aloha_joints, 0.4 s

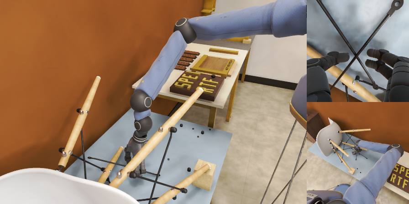R joints 71 47 -107 98 -50 -26 22, 743 -287 34, 24 3 -97, -37 92 -7, 40, tips 0 -32 159, 15 31 160, -15 30 160. Torso joints 750. Base. Camera 686 528 889, -5 -86 -51, -100 6 0
[1.241, 0.813, -1.865, 1.706, -0.864, -0.456, 0.385, 0.26, 0.000, -0.032, 0.159, 0.015, 0.031, 0.160, -0.015, 0.030, 0.160, 0.750, 0.000, 0.000, 0.000]

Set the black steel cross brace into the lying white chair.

[1.241, 0.814, -1.865, 1.707, -0.863, -0.457, 0.384, 0.19, 0.000, -0.027, 0.159, 0.015, 0.026, 0.160, -0.015, 0.026, 0.160, 0.750, 0.000, 0.000, 0.000]
